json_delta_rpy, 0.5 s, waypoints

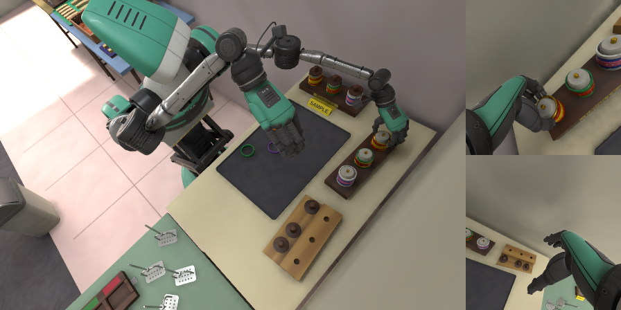R 586 -17 471, 0 0 -100, 99 -17 0, 96, tips 15 -12 123, 21 106 124, 4 106 125, -13 107 122, -28 104 102. L 735 365 93, 0 0 -100, -95 31 0, 54, tips 15 -8 124, 21 -77 126, 4 -77 125, -12 -71 122, -28 -73 110. Base. Camera 816 -288 985, -46 26 -85, 73 66 -20

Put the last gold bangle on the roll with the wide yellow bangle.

{"right": {"position": {"x": -0.3, "y": -0.1, "z": 0.2}}, "left": {"position": {"x": -0.2, "y": 0.6, "z": -4.2}, "rotation": {"roll": 0.0, "pitch": -0.1, "yaw": 0.0}, "grip": 0.52, "thumb": {"thumb_x": 0.0, "thumb_y": -1.9, "thumb_z": 0.0}, "index": {"index_x": 0.0, "index_y": 0.9, "index_z": -0.2}, "middle": {"middle_x": 0.0, "middle_y": 0.1, "middle_z": 0.9}, "ring": {"ring_x": 0.0, "ring_y": -0.4, "ring_z": 0.0}, "little": {"little_x": 0.1, "little_y": 0.2, "little_z": 0.0}}, "base": {"forward": -0.1, "left": 0.2, "turn_left": 0.0}}
